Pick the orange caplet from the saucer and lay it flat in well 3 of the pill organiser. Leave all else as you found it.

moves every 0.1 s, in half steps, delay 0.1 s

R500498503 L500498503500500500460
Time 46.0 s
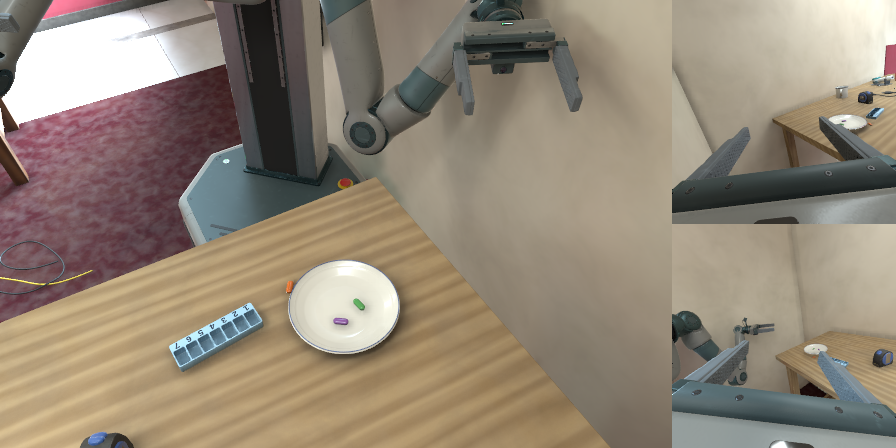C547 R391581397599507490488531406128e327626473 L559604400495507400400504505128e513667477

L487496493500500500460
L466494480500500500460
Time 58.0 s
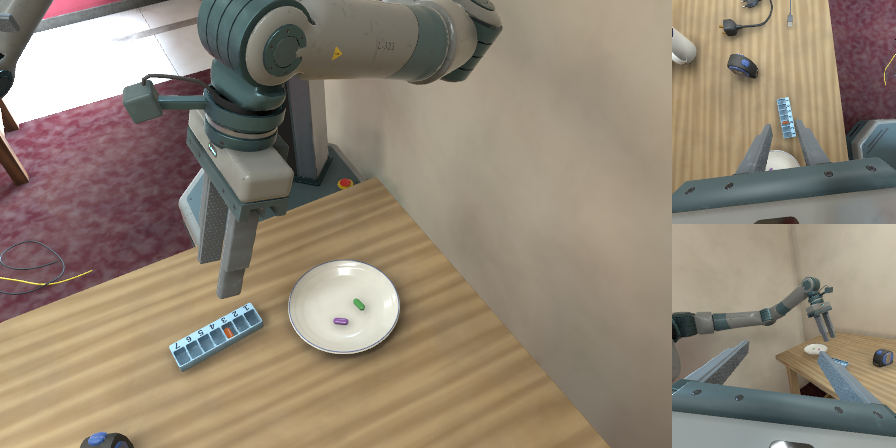C547 R391581397599507490488531406128e326626473 L464612337473595483448500586044e534580409

hold
hold
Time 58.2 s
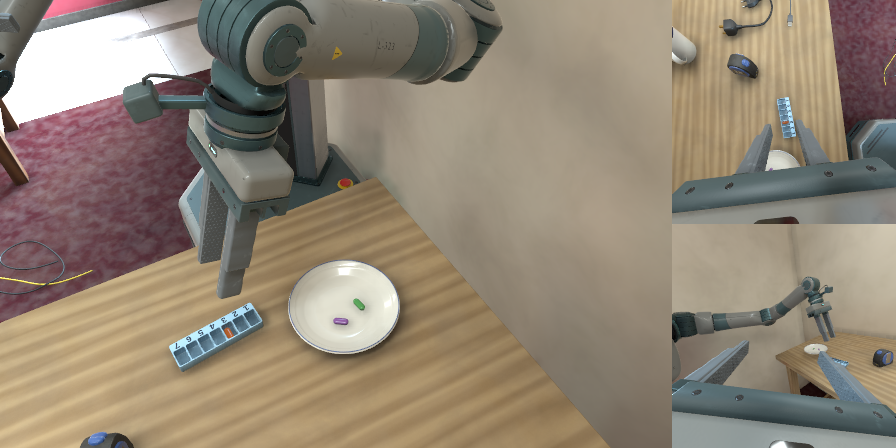C547 R392581397599507490488531406128e326626473 L464612337473595483448500586044e534580409

hold
hold
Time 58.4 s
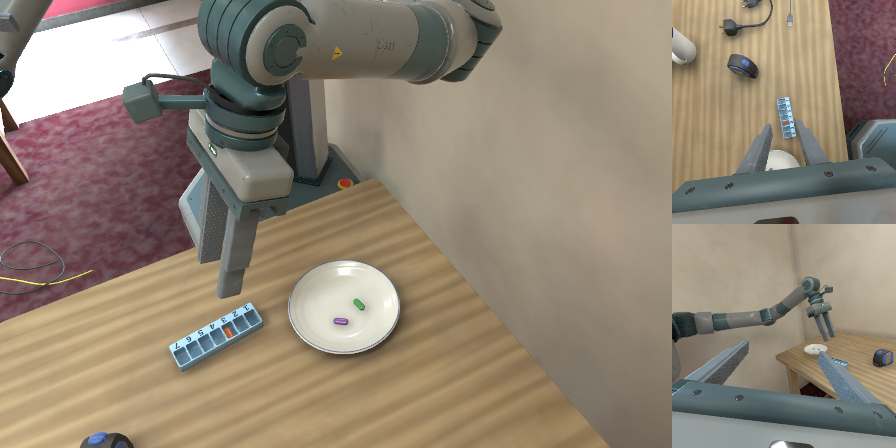C547 R392581397599507490488531406128e326626473 L464612337473595483448500586044e534580409

hold
hold
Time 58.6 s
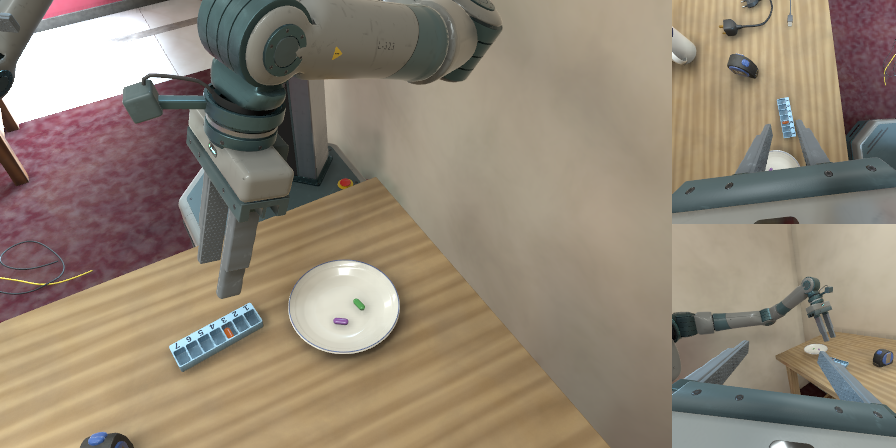C547 R392581397599507490488531406128e326626473 L464612337473595483448500586044e534580409

done
